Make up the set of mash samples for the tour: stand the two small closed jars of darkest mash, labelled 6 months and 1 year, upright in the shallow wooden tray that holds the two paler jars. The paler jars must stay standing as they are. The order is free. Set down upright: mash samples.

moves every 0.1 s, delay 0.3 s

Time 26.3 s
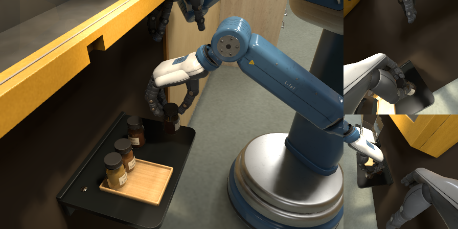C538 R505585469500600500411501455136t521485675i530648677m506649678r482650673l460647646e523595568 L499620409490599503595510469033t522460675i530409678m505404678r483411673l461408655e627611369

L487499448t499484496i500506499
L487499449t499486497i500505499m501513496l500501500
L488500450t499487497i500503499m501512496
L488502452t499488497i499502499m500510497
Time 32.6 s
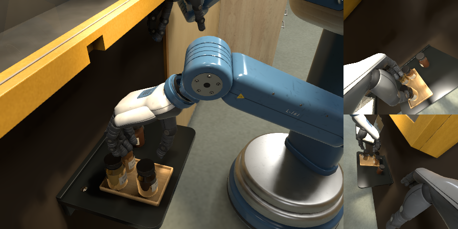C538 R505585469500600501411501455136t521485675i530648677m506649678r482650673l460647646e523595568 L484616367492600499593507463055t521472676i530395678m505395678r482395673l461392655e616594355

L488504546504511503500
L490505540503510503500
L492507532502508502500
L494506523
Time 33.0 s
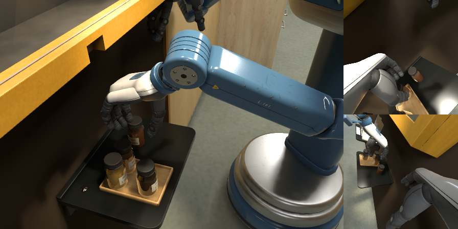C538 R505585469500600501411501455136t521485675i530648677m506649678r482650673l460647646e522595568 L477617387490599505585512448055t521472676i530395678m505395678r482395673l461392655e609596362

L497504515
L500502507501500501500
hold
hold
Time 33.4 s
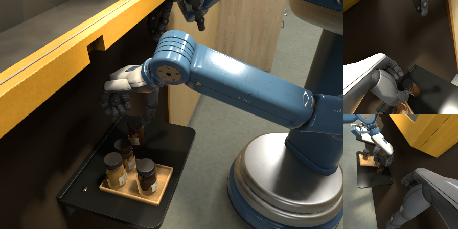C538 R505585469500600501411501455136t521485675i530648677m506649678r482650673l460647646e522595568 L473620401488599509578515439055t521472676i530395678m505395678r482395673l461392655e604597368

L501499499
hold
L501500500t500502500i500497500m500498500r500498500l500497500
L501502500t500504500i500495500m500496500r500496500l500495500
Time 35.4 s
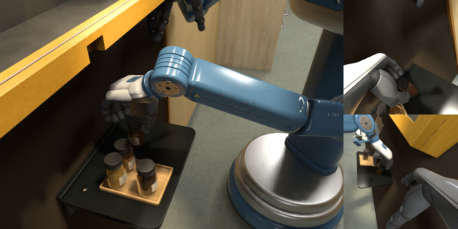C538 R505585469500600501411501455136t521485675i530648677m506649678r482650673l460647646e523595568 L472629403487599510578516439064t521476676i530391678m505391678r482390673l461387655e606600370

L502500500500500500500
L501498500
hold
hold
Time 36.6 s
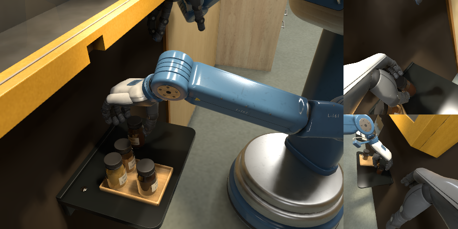C538 R505585469500600501411501455136t521485675i530648677m506649678r482650673l460647646e523595568 L473631403488599510578516439064t521476676i530391678m505391678r482390673l461387655e606600370

Lt500490500i500509500m500510500r500509500l500508500
Lt500489500i500510500m500511500r500510500l500510500
Lt500490500i500511500m500506500r500511500l500510500
Lt500492500i500505500m500506499r500505500l500505500
Lt500501500i500502500m500502500r500505500l501505500
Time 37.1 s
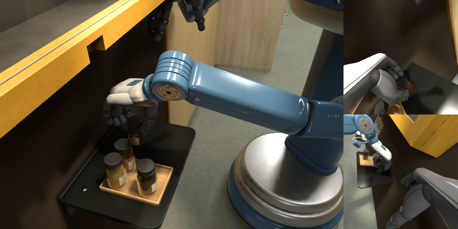C538 R505585469500600501411501455136t521485675i530648677m506649678r482650673l460647646e523595568 L473631403488599510578516439044t521466676i530400678m505402678r482400673l460396655e606600370

Lt501491498i500507498m500504499r500504500l501506500
Lt502481495i500512497m501506498
Lt502477493i499513496
L501496500t502477494i499515497m500508498
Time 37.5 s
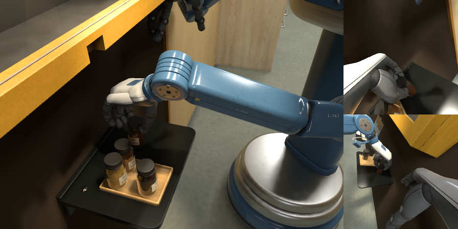C538 R505585469500600500411501455136t521485675i530648677m506649678r482650673l460647646e523595568 L473631403488599510578516439038t521463677i530403679m505405678r482407673l461403655e606600370

L501488500t502479494r500502500l500502500
L503478497i499515496
L507471490t502481495i499514496
L513472480t501483496i499512497m501507498
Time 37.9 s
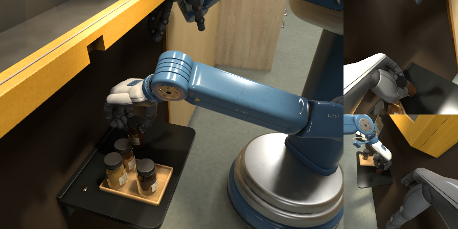C538 R505585469500600501411501455136t521485675i530648677m506649678r482650673l460647646e523595568 L473631403488599510578516439034t521460676i530404679m505405678r482410673l461407655e606601370

L520482467t501484496m501506498
L525493456i500511497
L529502451t501485496
L528505454t501486497
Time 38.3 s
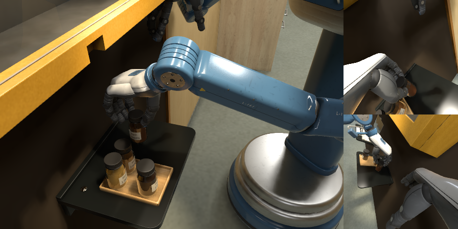C538 R505585469500600500411501455136t521485675i530648677m506649678r482650673l460647646e523595568 L476621398487599509578516439035t521461676i530404678m505406679r482411673l461409655e607598367

L523507461i499510498m500505498
L518506470
L512505480
R501499501 L509505487
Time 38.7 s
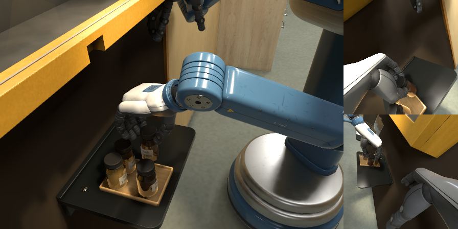C538 R505585469500600500411501455136t521485675i530648677m506649678r482650673l460647646e523595568 L486622379487599510578516439035t521462676i530405678m506406678r482411673l461409655e617598358

Lt501486497i499509498
Lt501487497
hold
hold
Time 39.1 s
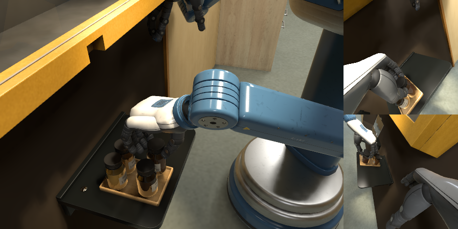C538 R505585469500600501411501455136t521485675i530648677m506649678r482650673l460647646e523595568 L491625371487599510578516439035t521462676i530405679m505406678r482411673l461409655e623598354

L501498500
L500500498
L500501497
L500503497
L500503499
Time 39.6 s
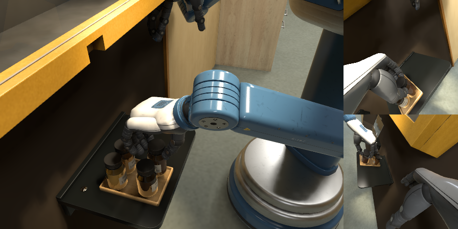C538 R505585469500600501411501455136t521485675i530648677m506649678r482650673l460647646e523595568 L490624371488599510578516439035t521462676i530405679m505406678r482411673l461409655e623598354

L501503500
L501503500
L501504500
L501504500
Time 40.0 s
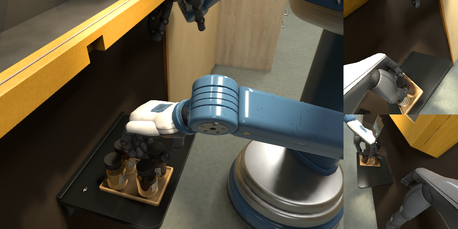C538 R505585469500600501411501455136t521485675i530648677m506649678r482650673l460647646e523595568 L490626370488599510578516439035t521462676i530405679m505406678r482411673l461409655e623598354

L501504501
L501503501
hold
hold
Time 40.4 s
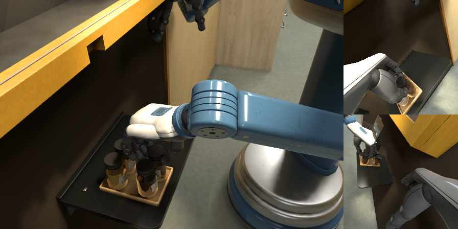C538 R505585469500600501411501455136t521485675i530648677m506649678r482650673l460647646e523595568 L490628370488599510578516439035t521462676i530405679m505406678r482411673l461409655e623598355

Lt501492498i500506498m500503499
L501500500t500498500i500501500m500501500
Lt500501500i500499500m500499500
Lr500499500l500499500
Lt500501500i500499500m500499500r500498500l500498500
Li500499500m500499500
Lt500504500i500496500m500496500r500496500l500496500
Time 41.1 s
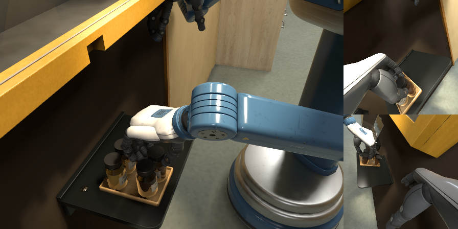C538 R505585469500600501411501455136t521485675i530648677m506649678r482650673l460647646e523595568 L490629370488599510578516439038t521463677i530403679m505405678r482411673l461409655e623599355

L501499501t500508500i500493500m500492500r500490500l500490500
Lt500510500i500493500m500491500r500488500l500486500
Lt500505500r500489500
Lt500501500i500499499m501498499
hold
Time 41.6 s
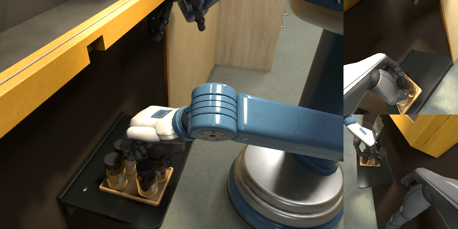C538 R505585469500600501411501455136t521485675i530648677m506649678r482650673l460647646e523595568 L490630370488599510578516439050t521469677i530397679m505399678r482403673l461400655e623599355

L501496500
L501489500
L502480500
L503471499
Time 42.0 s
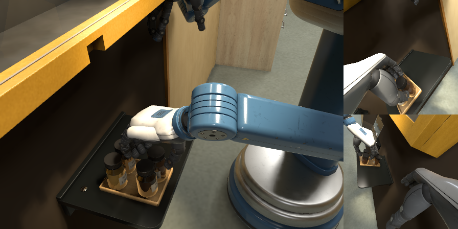C538 R505585469500600501411501455136t521485675i530648677m506649678r482650673l460647646e523595568 L490630370488599510578516439056t521472677i530395678m506395678r482395673l461392655e623599355

L507466494
L516467484
L526474474
L532481468
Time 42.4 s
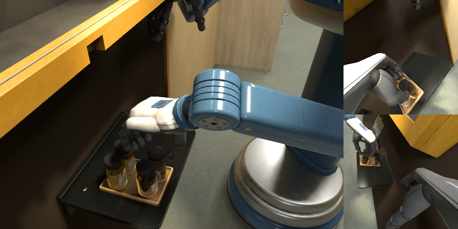C538 R505585469500600501411501455136t521485675i530648677m506649678r482650673l460647646e523595568 L490621370487599509578516439056t521472677i530395678m506395678r482395673l461392655e622597354

L533487466
L531491468
L528492472
L523493478
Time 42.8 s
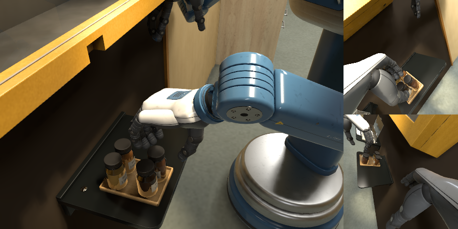C538 R505585469500600500411501455136t521485675i530648677m506649678r482650673l460647646e523595568 L500611359487599509578516439056t521472677i530395678m506395678r482395673l461392655e628593347

L517495484
L509498492
hold
hold
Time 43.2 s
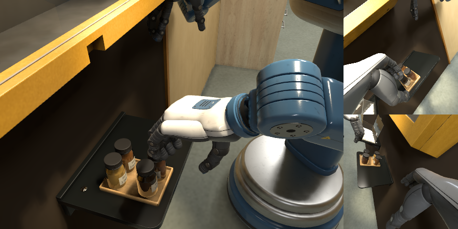C538 R505585469500600501411501455136t521485675i530648677m506649678r482650673l460647646e523595568 L510608349487599510578516439056t521472677i530395678m506395678r482395673l461392655e638591342

hold
hold
hold
hold
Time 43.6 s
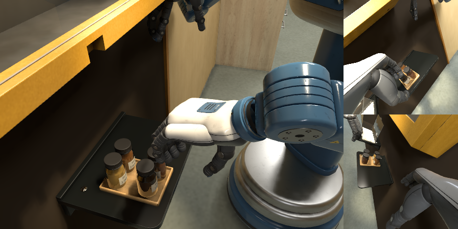C538 R505585469500600501411501455136t521485675i530648677m506649678r482650673l460647646e523595568 L511608347488599510578516439056t521472677i530395678m506395678r482395673l461392655e639590341

hold
hold
hold
hold
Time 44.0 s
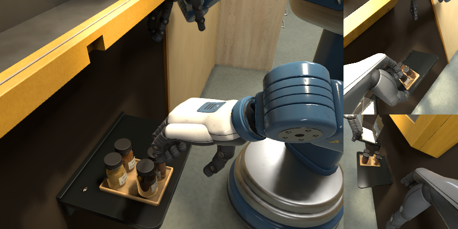C538 R505585469500600501411501455136t521485675i530648677m506649678r482650673l460647646e523595568 L512608347488599510578516439056t521472677i530395678m506395678r482395673l461392655e639590341

hold
hold
hold
hold
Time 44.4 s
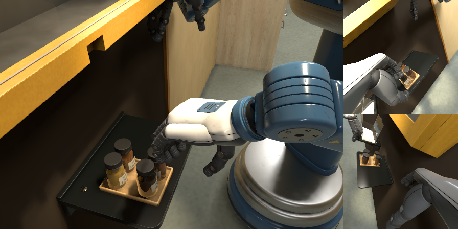C538 R505585469500600501411501455136t521485675i530648677m506649678r482650673l460647646e523595568 L511608347488599510578516439056t521472677i530395678m506395678r482395673l461392655e639590341

done
